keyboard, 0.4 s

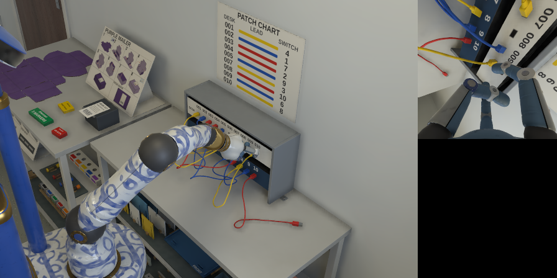R 140 1077 1374, 61 65 46, 53 -76 38, 33, tips 0 28 102, 21 5 143, -22 8 143. Base. Camera 1291, 0 59 80, 100 0 0

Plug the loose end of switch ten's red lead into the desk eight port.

> d29 f46 s81 k1 e12 j2 x2 index -2 2 2 middle 2 1 2
